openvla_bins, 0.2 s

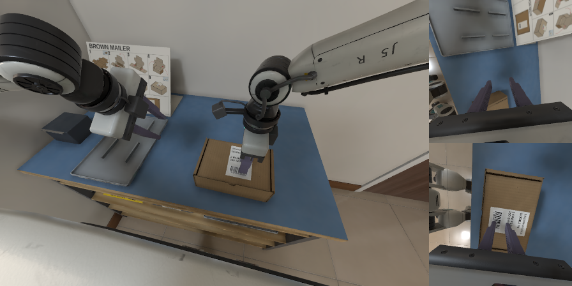R 89 64 431, -1 63 77, 23 -75 62, 27. L -165 -49 415, 11 18 98, 20 -97 15, 50. Base. Head 12 50. Camera 477, 0 -64 -77

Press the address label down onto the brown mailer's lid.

148 120 105 130 119 136 86 128 128 128 128 128 128 100 128 128 128 128 128
